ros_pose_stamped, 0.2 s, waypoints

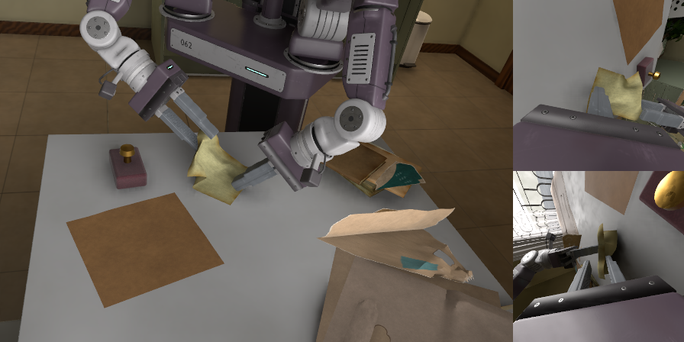R 447 146 77, -10 84 -53, 12 -52 -85, 34. L 446 235 17, 15 -65 -75, 17 -73 67, 0. Camera 1051 521 559, -73 -31 -61, -49 86 16
right_pose: {position: {x: 0.4475, y: 0.1459, z: 0.0773}, orientation: {x: -0.870, y: -0.076, z: 0.016, w: 0.486}}
right_gripper: {position: 0.0340}
left_pose: {position: {x: 0.4459, y: 0.2354, z: 0.0167}, orientation: {x: 0.928, y: 0.106, z: 0.040, w: 0.355}}
left_gripper: {position: 0.0000}

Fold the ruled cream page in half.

right_pose: {position: {x: 0.4481, y: 0.1444, z: 0.0835}, orientation: {x: -0.871, y: -0.076, z: 0.016, w: 0.486}}
right_gripper: {position: 0.0200}
left_pose: {position: {x: 0.4461, y: 0.2356, z: 0.0150}, orientation: {x: 0.929, y: 0.107, z: 0.039, w: 0.353}}
left_gripper: {position: 0.0003}
